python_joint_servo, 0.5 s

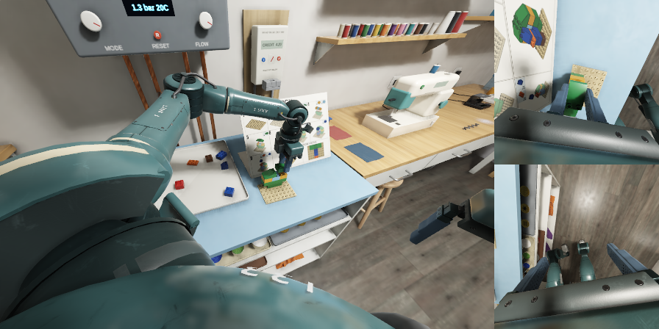R joints 100 41 -87 114 -79 96 -106, 394 -135 1008, 0 0 -100, 0 -100 0, 110. L joints 96 45 -108 86 -85 76 9, 521 267 880, 0 0 -100, -50 -87 0, 31. Torso joints 364. Base. Head 43 42. Camera 91 57 1299, 54 51 -67, 68 -73 0
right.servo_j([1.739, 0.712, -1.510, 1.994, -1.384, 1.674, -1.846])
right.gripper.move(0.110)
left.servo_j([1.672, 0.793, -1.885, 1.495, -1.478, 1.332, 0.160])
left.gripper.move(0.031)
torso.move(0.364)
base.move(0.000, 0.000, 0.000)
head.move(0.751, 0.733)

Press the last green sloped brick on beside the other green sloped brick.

left.servo_j([1.656, 0.792, -1.889, 1.493, -1.488, 1.313, 0.162])
left.gripper.move(0.000)
head.move(0.748, 0.733)
